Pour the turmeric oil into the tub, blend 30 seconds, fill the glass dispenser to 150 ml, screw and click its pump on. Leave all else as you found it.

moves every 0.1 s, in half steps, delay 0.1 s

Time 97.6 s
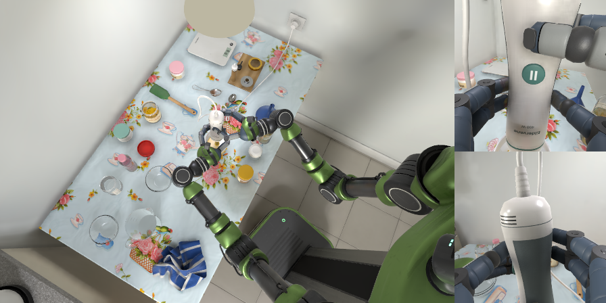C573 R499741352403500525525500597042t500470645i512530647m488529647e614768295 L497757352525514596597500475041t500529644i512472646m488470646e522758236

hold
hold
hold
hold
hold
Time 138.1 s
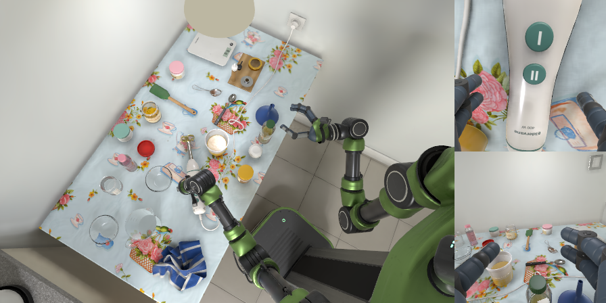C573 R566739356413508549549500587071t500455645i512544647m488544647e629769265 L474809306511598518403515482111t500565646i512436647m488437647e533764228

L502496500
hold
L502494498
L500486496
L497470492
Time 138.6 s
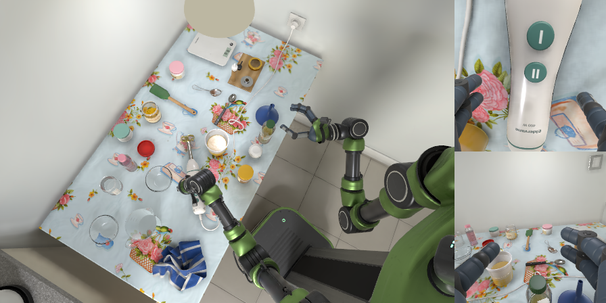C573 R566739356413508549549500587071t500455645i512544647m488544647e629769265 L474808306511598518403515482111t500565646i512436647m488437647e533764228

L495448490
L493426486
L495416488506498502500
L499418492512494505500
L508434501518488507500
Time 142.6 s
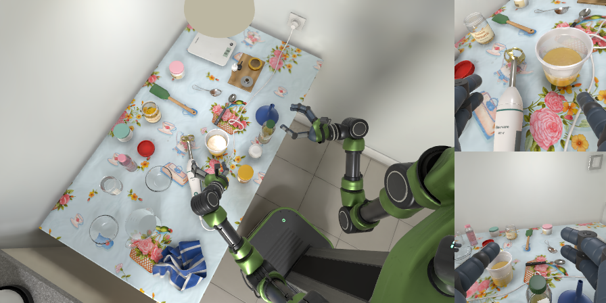C573 R566739356413508549549500587071t500455645i512544647m488544647e629769266 L492782324478563574597520511111t500565646i512436647m488437647e539768216

L532516524500502464500
L529514520500500466500
L523510517500500472500
L517508511501500480500
L510504505
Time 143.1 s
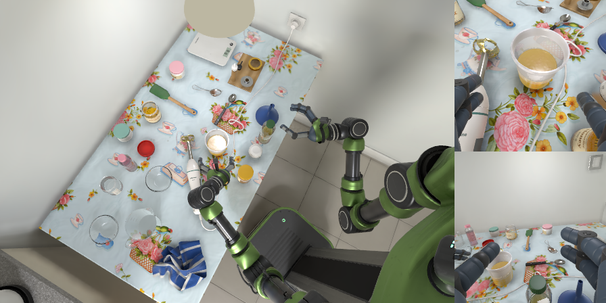C573 R566739356413508549549500587071t500455645i512544647m488544647e629769265 L498785328495567574599496510111t500565646i512436647m488437647e537767219

L506502502
L502500500500500498500
hold
hold
hold
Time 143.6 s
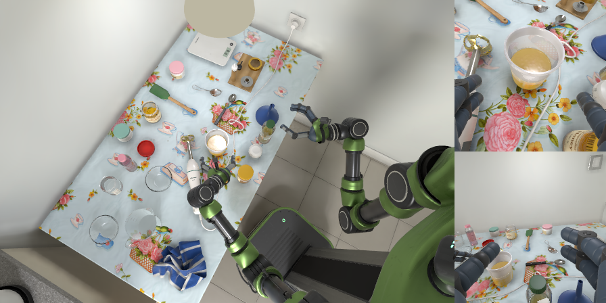C573 R566739356413508549549500587071t500455645i512544647m488544647e629769265 L499786329496567574599494510111t500565646i512436647m488437647e536767220

L500506504
L501518512
L502538526
L501554538
L501566550
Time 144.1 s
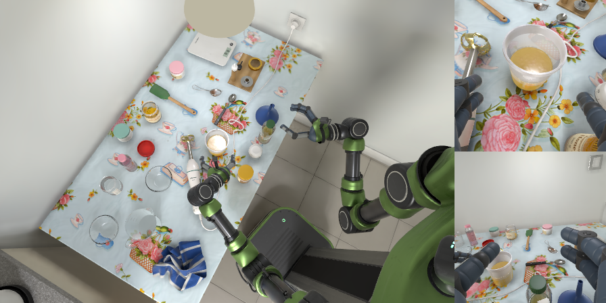C573 R566739356413508549549500587071t500455645i512544647m488544647e629769265 L499792333496567574599494510111t500565646i512436647m488437647e535766222

L500570558
L500562562
L500550562
L500534554
L499522546
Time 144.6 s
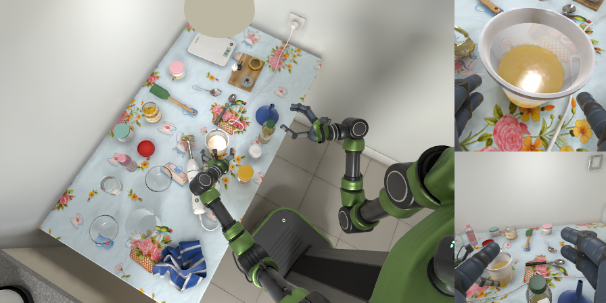C573 R566739356413508549549500587071t500455645i512544647m488544647e629769265 L498804345496567574599494510111t500565646i512436647m488437647e531762232

L500514532
L499508522
hold
hold
hold
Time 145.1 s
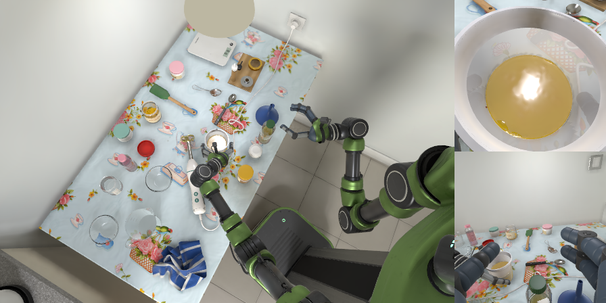C573 R566739356413508549549500587071t500455645i512544647m488544647e629769265 L498807352496567574599494510111t500565646i512436647m488437647e529760236

hold
hold
hold
hold
hold
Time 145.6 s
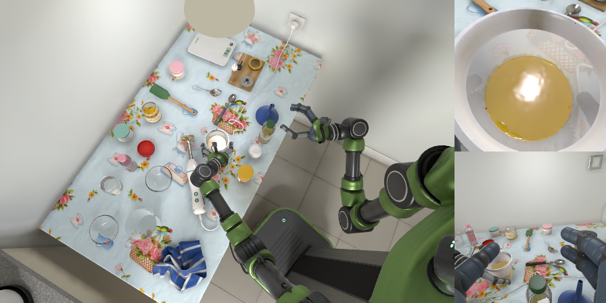C573 R566739356413508549549500587071t500455645i512544647m488544647e629769265 L498807352496567574599494510111t500565646i512436647m488437647e529760236

hold
Lt500496500i500505500m500505500
hold
Lt500496500i500505500m500505500
Lt500496500i500505500m500505500
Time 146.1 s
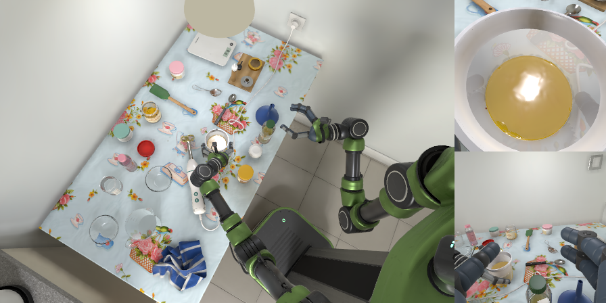C573 R566739356413508549549500587071t500455645i512544647m488544647e629769265 L498807352496567574599494510103t500561646i512440647m488441647e529760236

Lt500496500i500505500m500505500
Lt500496500i500505500m500505500
Lt500496500i500505500m500505500
Lt500496500i500505500m500505500
Lt500496500i500505500m500505500
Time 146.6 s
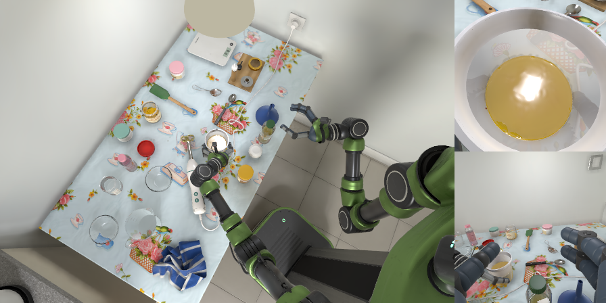C573 R566739356413508549549500587071t500455645i512544647m488544647e629769265 L498807352496567574599494510091t500555646i512447646m488448646e529760236

Lt500496500i500501500m500501500
Lt500496500
Lt500494500i500506500m500506500
Lt500486500i500513500m500513500
Lt500480499i500519500m500519500
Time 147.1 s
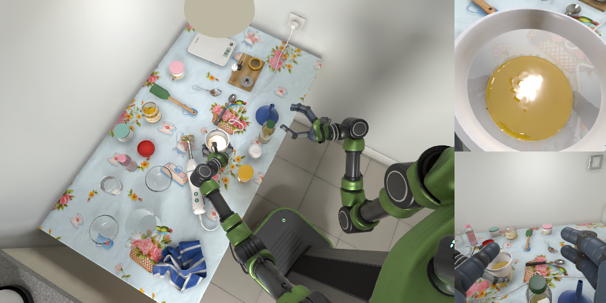C573 R566739356413508549549500587071t500455645i512544647m488544647e629769265 L498807352496567574599494510085t500552646i512449646m488450646e529760236

L500496498t500480499i500517500m500517500
L500494498t500478498i500518499m500518499
L500486500
L502474500t500478498i500518499m500518499
L502456498
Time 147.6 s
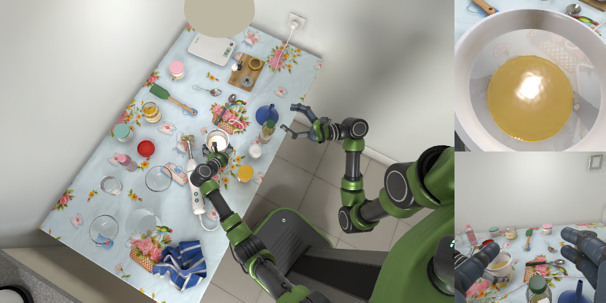C573 R566740356413508549549500587071t500455645i512544647m488544647e629769265 L498806352496567574599494510081t500550645i512452647m488452647e529760236

L502440498
L500426496
L500418498
L500420498
L502428498
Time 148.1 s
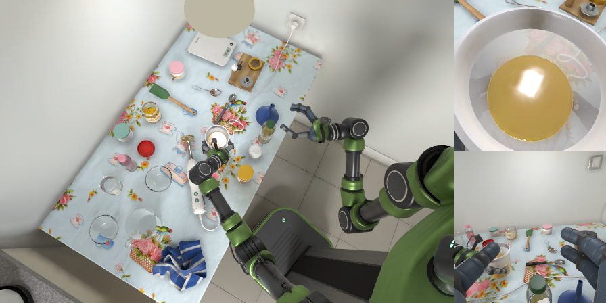C573 R566739356413508549549500587071t500455645i512544647m488544647e629769265 L498791352496567574599494510081t500550645i512452647m488452647e529760236

L502442498
L502458498
L500474498
L500486498
hold
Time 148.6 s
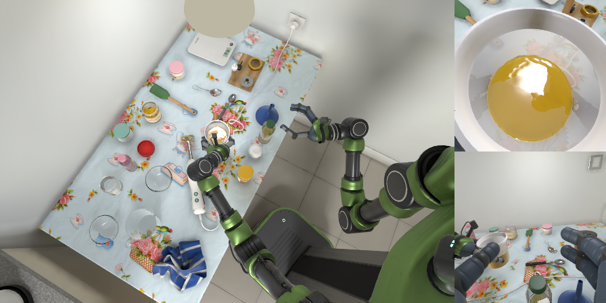C573 R566739356413508549549500587071t500455645i512544647m488544647e629769265 L498782352496567574599494510081t500550645i512452647m488452647e529760237

hold
hold
hold
hold
hold
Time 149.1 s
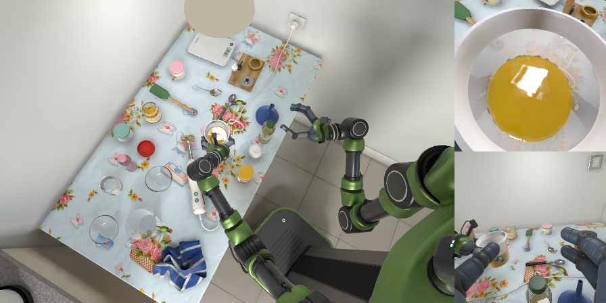C573 R566739356413508549549500587071t500455645i512544647m488544647e629769265 L498782352496567574599494510081t500550645i512452647m488452647e529760237

B502501501
B509503503
B520506506
R494502500500500498500 B531510509
B541513513
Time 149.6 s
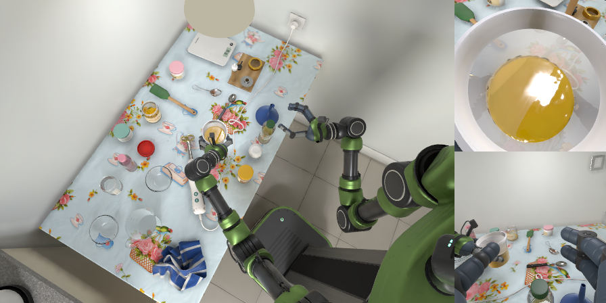C573 R560739358413508548548500588071t500455645i512544647m488544647e621769269 L492782353495567574599495512081t500550645i512452647m488452647e521760239

R492502501 B548515515
B553517516
B554518517
B552517517
B548516515
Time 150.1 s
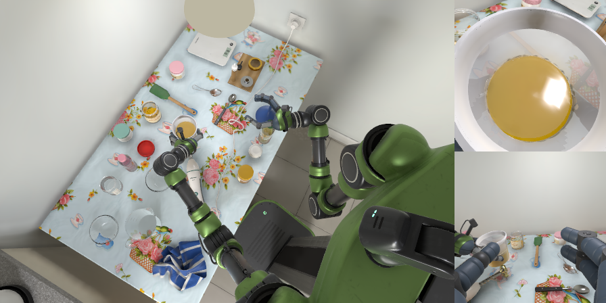C573 R521740369410509542542500591071t500455645i512544647m488544647e592769283 L454783359491567574598494518081t500550645i512452647m488452647e494760246

B541514513
B533511511
B522507508
B511503503
hold
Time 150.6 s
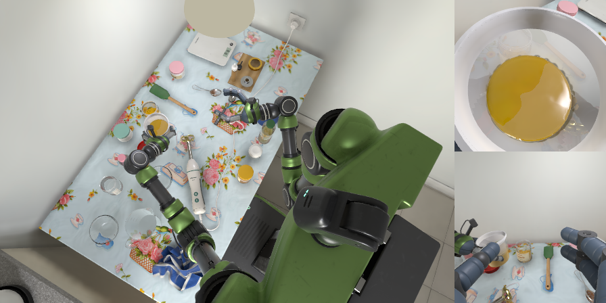C573 R501740372408509539539500592071t500455645i512544647m488544647e575769289 L435783360488567573597494521081t500550645i512452647m488452647e479760249

hold
hold
hold
hold
hold
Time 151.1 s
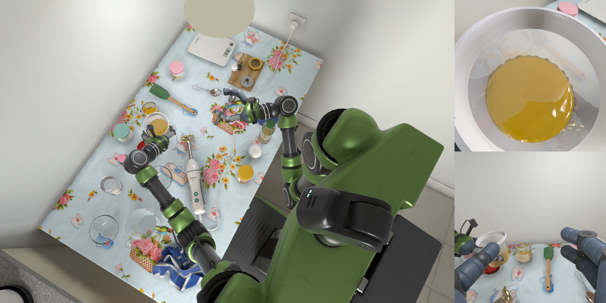C573 R503740372408509539539500592071t500455645i512544647m488544647e576769289 L436782360488567573598494521081t500550645i512452647m488452647e479760249

hold
hold
hold
hold
hold
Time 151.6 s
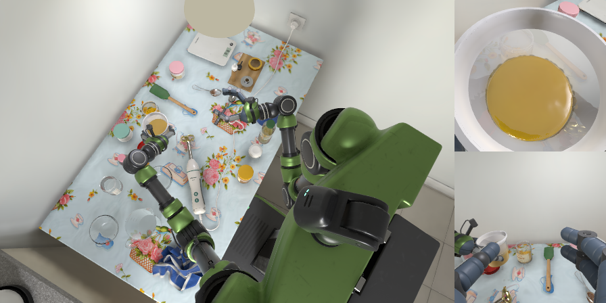C573 R503740372408509539539500592071t500455645i512544647m488544647e576769289 L436782360488567573598494521081t500550645i512452647m488452647e479760249

hold
hold
hold
hold
hold
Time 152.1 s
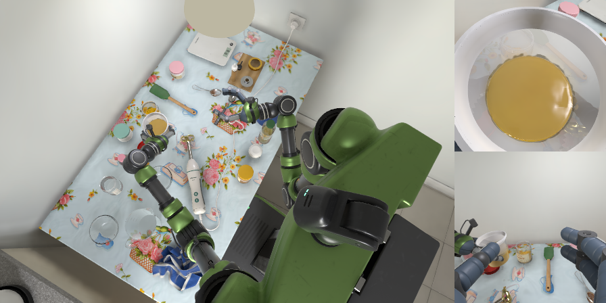C573 R502740372408509539539500592071t500455645i512544647m488544647e576769289 L436782360488567573598494521081t500550645i512452647m488452647e479760249

hold
hold
hold
hold
hold
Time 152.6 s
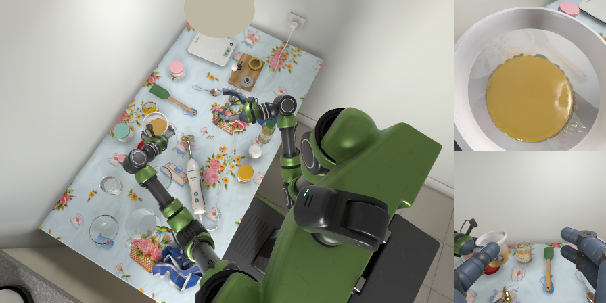C573 R502740372408509539539500592071t500455645i512544647m488544647e576769289 L436782360488567573598494521081t500550645i512452647m488452647e479760249

hold
hold
hold
hold
hold
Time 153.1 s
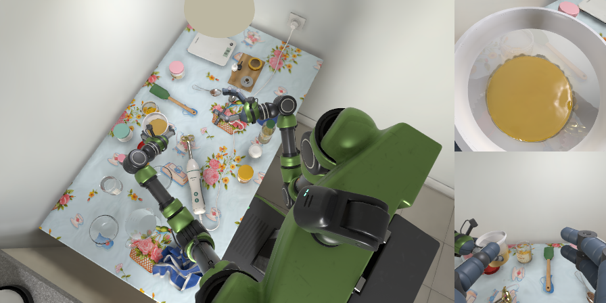C573 R502740372408509539539500592071t500455645i512544647m488544647e576769289 L436782360488567573598494521081t500550645i512452647m488452647e479760249

hold
hold
hold
hold
hold
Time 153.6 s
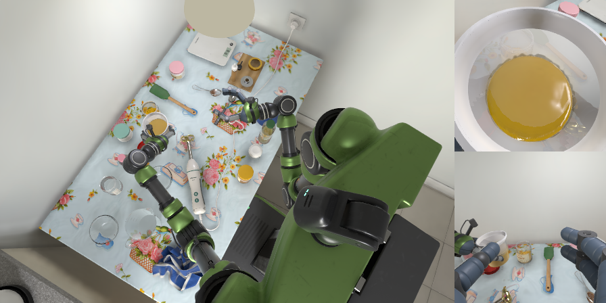C573 R502740372408509539539500592071t500455645i512544647m488544647e576769289 L436782360488567573598494521080t500550645i512452647m488452647e479760249

hold
hold
hold
hold
hold
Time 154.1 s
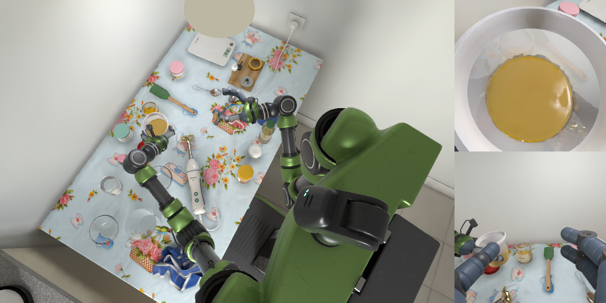C573 R502740372408509539539500592071t500455645i512544647m488544647e576769289 L436782360488567573598494521080t500550645i512452647m488452647e479760249

hold
hold
R490502497498500498500t500494500i500506500m500506500 L499492492
R476508494496502496500t500490500i500510500m500510500 L495484486
R449516491490502495500m500509500 L490472477500498500500
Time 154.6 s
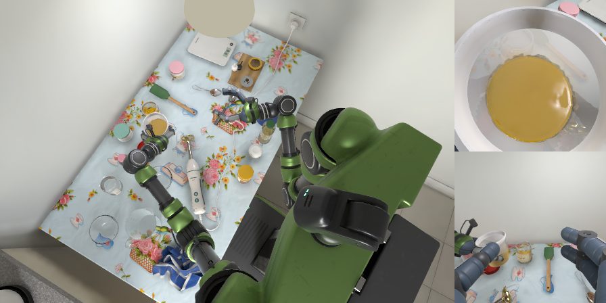C573 R501740372408510539539500592077t500452646i512547647m488547647e576769289 L436782360488567573598494521080t500550645i512452647m488452647e479760249

R427524485486504493500 L484458467
R410532474483502491500 L479444453500498500500
R405536458483500491500 L472432444500498500500
R408538436487496493500 L466422434500496500500
R414536417490494495500 L461420428500494500500
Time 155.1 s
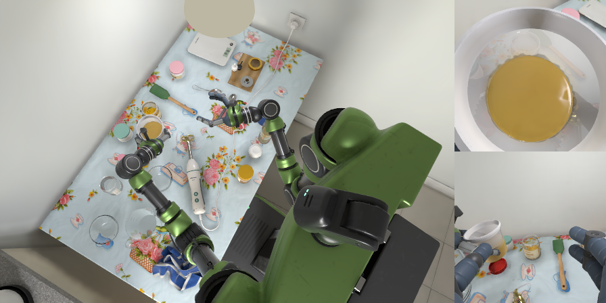C573 R484747367410519539541508591091t500445646i512553647m488553647e580769291 L431771351487567573597494523080t500550645i512452647m488452647e477761246

R422538405492492497500 L455428425500494500500
R425536399492490499500 L449444423500492500500
R427538395492488499500 L439462422500490500500
R427538395492488499500 L431478422500490500500
R427538395492488499500 L425496421500488500500
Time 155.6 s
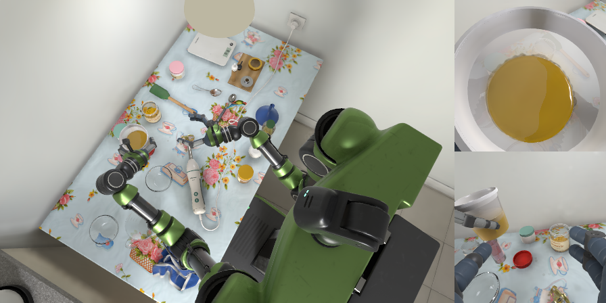C573 R464756344408524531535514593091t500445646i512553647m488553647e588768292 L418758333482567572595494529080t500550645i512452647m488453647e473760241

R427536395492488499500 L419508421500486500500
R427536395492488499500 L416516419500486500500
R425538397494488498500 L414518419500486502500
R425540403494488498500 L414520419500486502500
R422544411496488498500 L414520419500484500500
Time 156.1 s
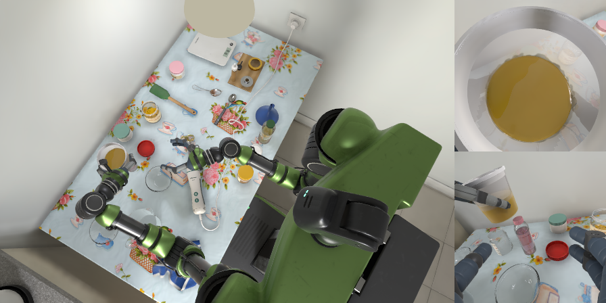C573 R447765321406527522527518595091t500445646i512553647m488553647e585769300 L398762315475567570592494539080t500550645i512452647m488453647e468760234

R419552425500488496500 L415520421500484500500
R412560442506488496500 L417522421500484500500
R407568460512490493500 L421528427500486502500
R404574470514490493500 L427536431500488502500
R404576478515490491500 L434550440500488502500
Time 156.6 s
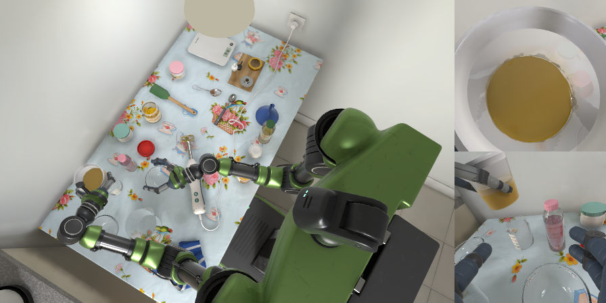C573 R429778309406530516521514597091t500445646i512553647m488553647e568770304 L381768299468567567588494548080t500550645i512452647m488453647e462758229

R406578478515490491500 L442564448498490500500
R413572482513490491500 L455572457498490500500
R423562483512492493500 L464574464
R443546488510494495500 L474568474500494500500
R463530492 L481558481
